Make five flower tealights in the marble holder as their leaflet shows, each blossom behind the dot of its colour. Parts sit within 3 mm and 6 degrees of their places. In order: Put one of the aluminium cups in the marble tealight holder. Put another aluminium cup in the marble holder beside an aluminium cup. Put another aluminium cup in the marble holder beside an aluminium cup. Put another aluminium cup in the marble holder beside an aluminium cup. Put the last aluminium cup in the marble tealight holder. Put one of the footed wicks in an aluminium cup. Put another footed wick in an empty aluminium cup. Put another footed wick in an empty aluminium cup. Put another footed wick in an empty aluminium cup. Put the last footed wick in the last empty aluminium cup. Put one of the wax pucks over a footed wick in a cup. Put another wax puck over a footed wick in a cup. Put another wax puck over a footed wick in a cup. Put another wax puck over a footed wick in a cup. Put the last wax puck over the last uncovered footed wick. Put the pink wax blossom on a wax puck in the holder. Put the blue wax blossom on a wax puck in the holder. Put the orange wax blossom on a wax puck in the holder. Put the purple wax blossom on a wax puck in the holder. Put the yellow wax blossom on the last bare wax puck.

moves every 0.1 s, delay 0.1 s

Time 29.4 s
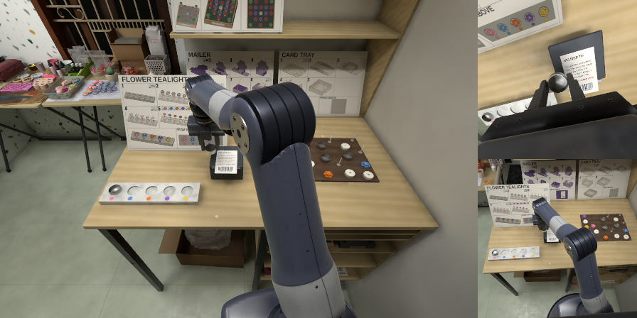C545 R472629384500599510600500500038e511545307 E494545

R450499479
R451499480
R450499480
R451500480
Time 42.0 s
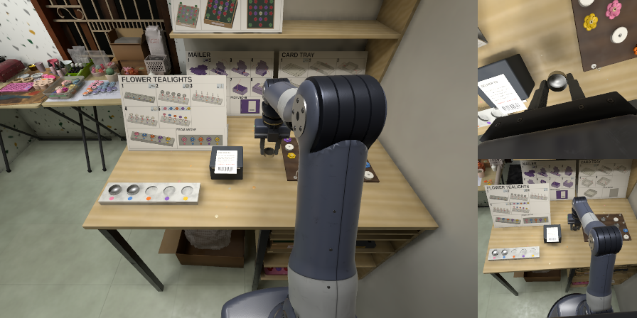C545 R523633384500600500600500498038e532541307 E494545

R448493486
R448493486500499501500
R447494486
R447494486
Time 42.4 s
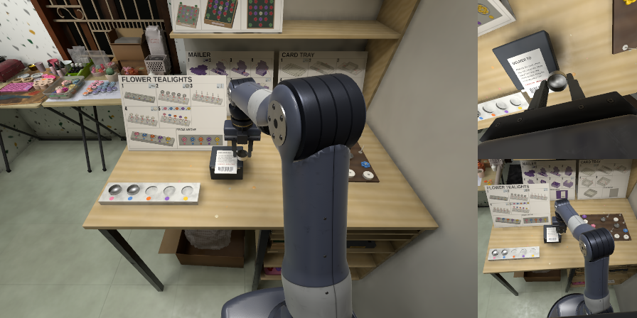C545 R500630378500600500600500498038e524540303 E494545

R446493486
R447493487
R448494487
R447494486
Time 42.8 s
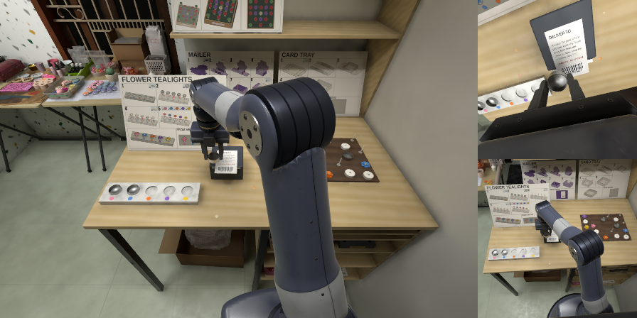C545 R476627372500600500600500498038e515541302 E494545

R447493486
R448493486
R448494486
R448494486
